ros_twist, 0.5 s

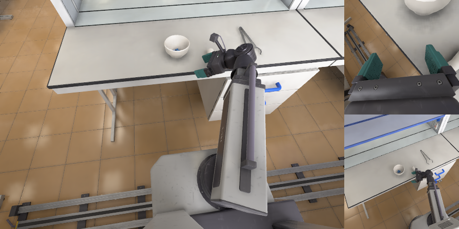R 525 -42 45, 42 68 -60, 85 -53 0, 94. Camera 20 162 548, 48 -6 -88, -13 -99 0

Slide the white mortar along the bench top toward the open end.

twist: {linear: {x: 0.142, y: 0.033, z: 0.018}, angular: {x: 0.11, y: -0.07, z: 0.02}}
gripper: {position: 0.094}
